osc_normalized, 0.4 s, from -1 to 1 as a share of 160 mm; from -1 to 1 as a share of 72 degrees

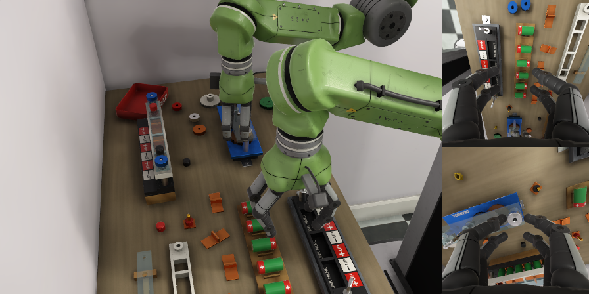R 443 -138 90, 0 0 -100, 28 96 0, 28, tips 19 -22 147, 18 22 147, -18 22 147, -18 -22 146. L 421 166 150, -1 0 -100, 100 1 -1, 56, tips 18 36 147, 18 -36 147, -18 -36 147, -18 36 147. Base. Camera 587 585 683, -11 -74 -66, -98 17 -3

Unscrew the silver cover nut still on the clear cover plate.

[-0.009, -0.024, 0.000, 0.000, 0.001, -0.179, 0.56, 0.000, 0.000, 0.000, 0.000, 0.000, 0.000, 0.000, 0.000, 0.000, 0.000, 0.000, 0.000, 0.000, 0.000, 0.000, 0.000, 0.000, 0.000, 0.11, 0.000, 0.000, 0.000, 0.000, 0.000, 0.000, 0.000, 0.000, 0.000, 0.000, 0.000, 0.000, 0.000, 0.000, 0.000]
